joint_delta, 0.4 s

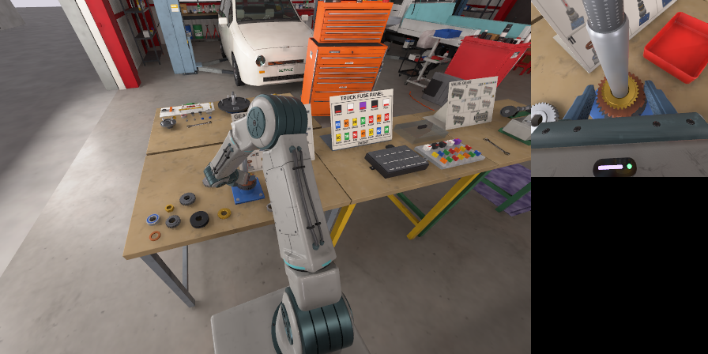R joints 6 40 26 112 -98 54 -45, 641 0 114, 55 -53 -65, -70 -72 0, 73. Torso joints 547. Camera 2 123 723, 68 -23 -69, -33 -95 0

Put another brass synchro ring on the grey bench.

R502506495495492495501500
